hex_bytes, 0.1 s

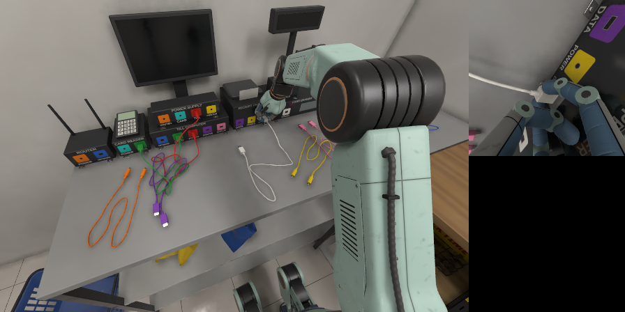R 129 450 640, -13 92 37, -32 -39 86, 22, tips 0 27 100, 13 -6 143, -14 -6 143. Base. Head -21 47. Camera 491, 0 73 68, 100 0 0

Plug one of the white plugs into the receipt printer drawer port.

8017FA80F800800800DE28007F17E6800800800800800800800800800800800
